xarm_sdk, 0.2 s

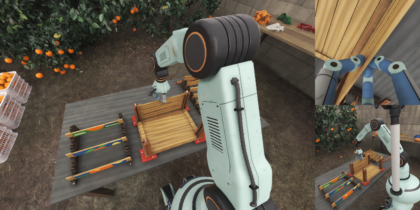R 493 9 156, -9 -2 -100, 100 1 -9, 3, tips 0 -13 146, 5 5 145, -7 5 145. Base. Head -18 52. Camera 44 186 721, 59 -20 -79, -32 -95 0
arm.set_servo_cartesian([493.3, 9.5, 155.7, -175.1, 1.3, 90.4])
arm.set_gripper_position(15)
arm.move_thumb(0.0, -12.9, 146.4)
arm.move_index(4.7, 4.8, 145.4)
arm.move_middle(-6.6, 4.9, 145.1)
base.move(0.0, 0.0, 0.0)
head.move(-18.5, 51.9)

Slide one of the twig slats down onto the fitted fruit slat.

arm.set_servo_cartesian([493.3, 9.6, 156.2, -175.1, 1.3, 90.4])
arm.set_gripper_position(0)
arm.move_thumb(0.0, -5.9, 143.5)
arm.move_index(-2.3, -0.2, 141.4)
arm.move_middle(0.4, 0.9, 141.1)
base.move(0.0, -0.1, 0.0)
head.move(-18.4, 51.9)
